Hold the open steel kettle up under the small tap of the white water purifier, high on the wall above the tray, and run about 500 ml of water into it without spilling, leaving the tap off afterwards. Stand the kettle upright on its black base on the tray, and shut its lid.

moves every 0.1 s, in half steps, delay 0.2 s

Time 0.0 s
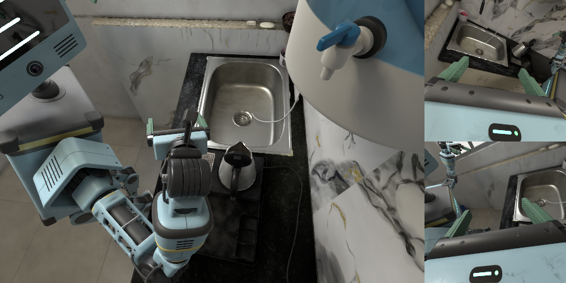C560 R468616337475539589597517520110e459662256 L385619489583545468478473406110e298657492

hold
R499492498 L499492498
R495474496502500499500e496476498 L495472496502500499500e498476497
R493454495502500496500e493458495 L493452495502500496500e493456492
R494444497e488442491 L493440495e495446491
R497452499e486442488 L499452498e500450493
R501460502e483446487 L503460501e499454491
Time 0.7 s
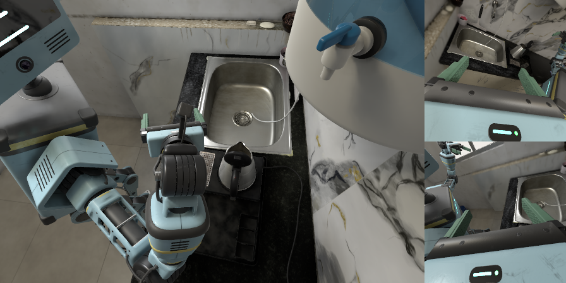C560 R467610336475538589597515520110e458656255 L384612488584544468478475406110e298651491

R505474504e484456489 L506476503e495462487
R509492507498500504500e487470494 L509494507498500504500e492472486
R509504507 L509508507
R506508506 L506512506
hold
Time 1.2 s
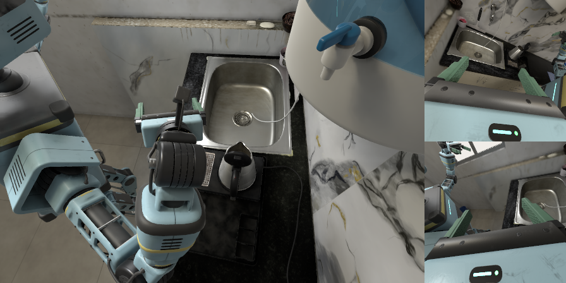C560 R468601337475539589597516520110e454643252 L384603489583545468478473406110e297640488

hold
R498496497
L499498498 E508505
E528519
E551535
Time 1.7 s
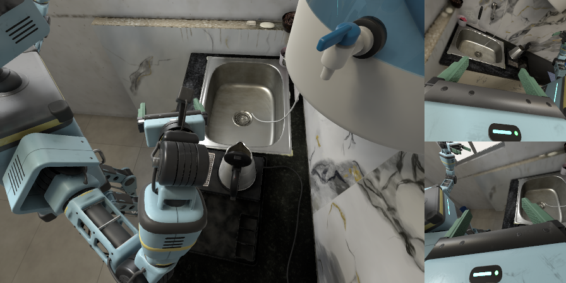C560 R468602337475539589597517520110e454643252 L385604489583545468478473406110e297640488

E561542
E549534
hold
hold
hold
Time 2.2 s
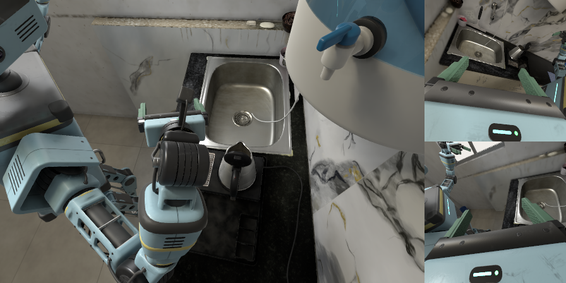C560 R468602337475539589597517520110e454643252 L385604489583545468478473406110e297640488

hold
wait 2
R507516494502502499460
R517536487506506498460
R530558481510508497460
R537574475511510495472
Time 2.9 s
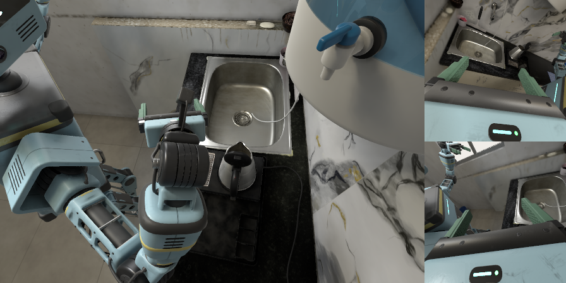C560 R469603337476538589597516520102e454646253 L385604489583545468478473406110e297640488

R540584471511512495500
R540586471512514497500
R542586470514514496500
R542588470513512494500
R542588470511512495500
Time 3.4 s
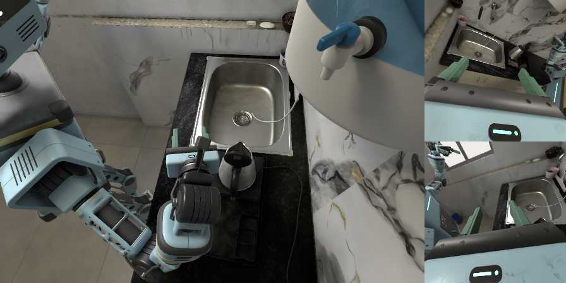C560 R478623330486529595599511511060e450674262 L385604489583545468478473406110e297640488

R542586470511512495500
R542586470513512494500e456560530
R542586470514512496500e459552532
R542588472514512496500e460544528
R542584470513514494500e465536524
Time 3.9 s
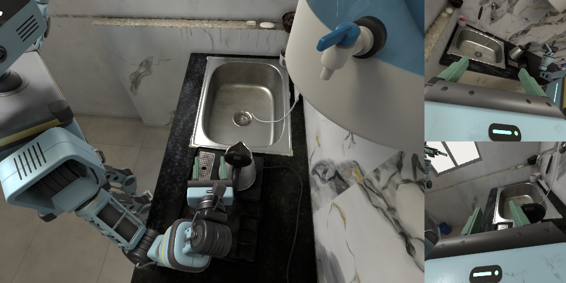C560 R489644322497518598600506502060e437694269 L385604489583545468478473406110e297640488

R540586471511514495500e471530522 L500502500
R540586471512512497500e477524523
R540580472514512496500
R538576473511512495500
R528556480507508496500
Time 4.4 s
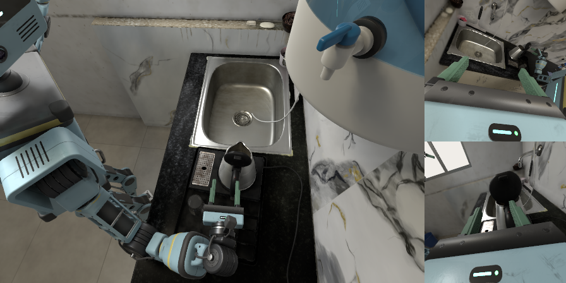C560 R502670313511504599599502489060e429703276 L385604489583545468478473406110e297640488

R517538487506506498500
R509518494
hold
hold
hold
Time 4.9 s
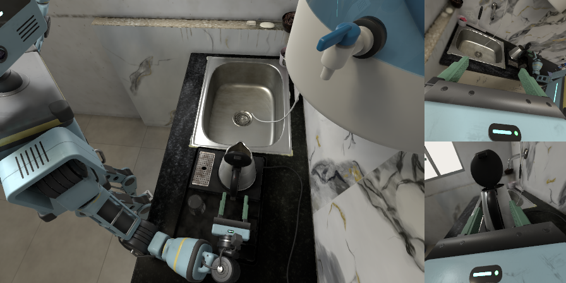C560 R509684308518496598598500482060e427705279 L385604489583545468478473406110e297640488

hold
R500502516504500499478
R501506535510500497500
R502508553514498498500
R504508561516498498500
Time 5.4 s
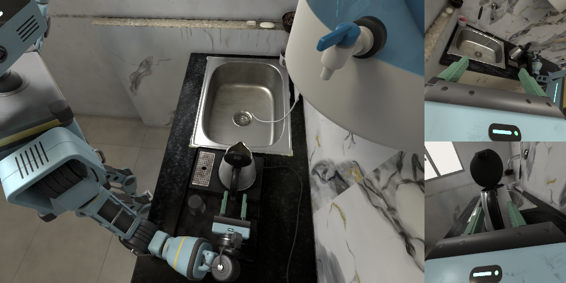C560 R509684309518496598598500482050e427705280 L385604489583545468478473406110e297640488

R504506559514500496500
R505502550510500497500e499510544
R504500538
R506500529502500499500
R503502520
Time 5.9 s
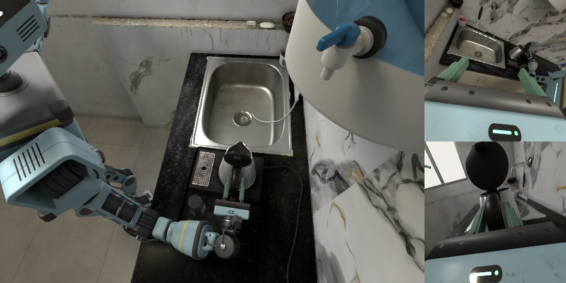C560 R510685325517483597599500483038e426709291 L385604489583545468478473406110e297640488

R504500514
hold
R501500502
R499500502500500500462
hold
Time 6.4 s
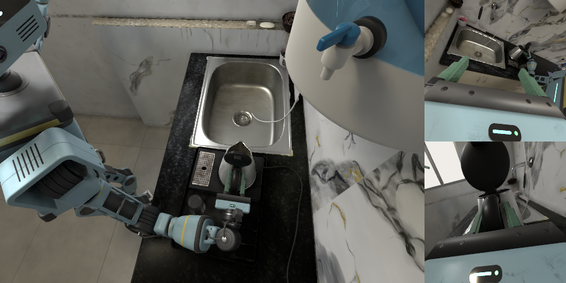C560 R511685329517483597598499483038e427709294 L385604489583545468478473406110e297640488

hold
R500500500
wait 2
R500482500
R499462498
R500440494
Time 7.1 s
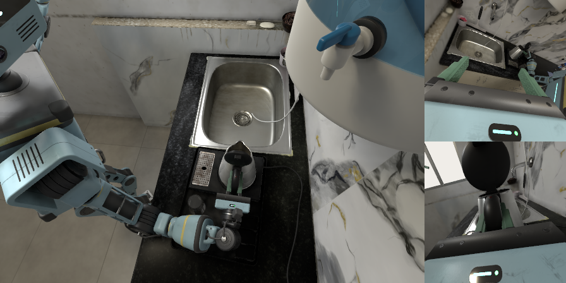C560 R511686329517483597598499482021e427709294 L385604489583545468478473406110e297640488

R497428490504502499500
R497416482504506499500e512494497
R498408476502508499500e515490494
R497400474502510499500e519486485
R497396472502510499500e521482480
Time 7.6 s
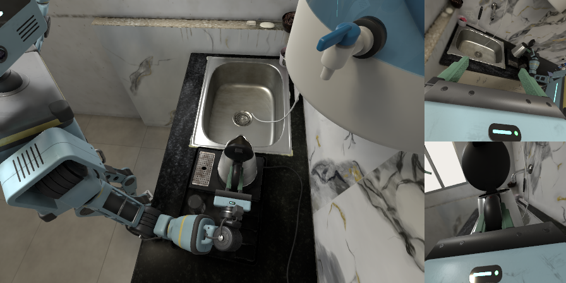C560 R510670327519484597598500481021e429708291 L385604489583545468478473406110e297640488

R496398470502510499500e527480478
R496394470501510498500e531474477
R497398472501512498500
R497396472504512499500
R497398472504510499500
